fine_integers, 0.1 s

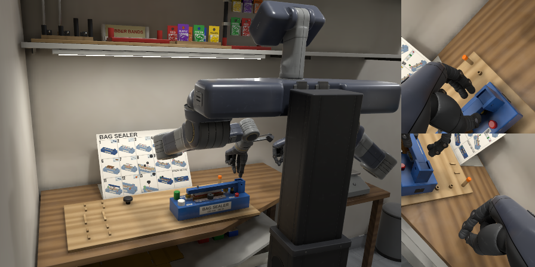R 473 -267 180, 0 0 -100, 70 71 0, 0, tips 10 51 121, 22 48 122, 6 46 63, -10 43 56, -22 42 51. L 445 -58 167, 0 0 -100, -100 7 0, 32, tips 15 -23 125, 24 -70 126, 6 -70 125, -10 -40 66, -21 -39 60. Base. Camera -737 489 657, 92 -29 -25, -30 -95 3
47305,-26657,18004,11884,29041,38,0,982,5142,12095,2170,4781,12173,606,4624,6349,-995,4286,5563,-2174,4192,5059,44542,-5819,16668,-21394,23000,58,3184,1451,-2306,12460,2385,-7002,12553,645,-6978,12510,-964,-4030,6618,-2105,-3874,5979,0,0,0

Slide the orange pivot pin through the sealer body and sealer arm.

47297,-26671,18003,11881,29042,33,33,1092,4546,12351,2185,5400,12423,606,4424,6549,-995,4186,5863,-2074,4092,5259,44524,-5859,16672,-21392,22999,60,3182,1464,-2237,12461,2385,-7202,12553,645,-6878,12511,-973,-4048,6575,-2082,-3866,5982,-3,0,-6
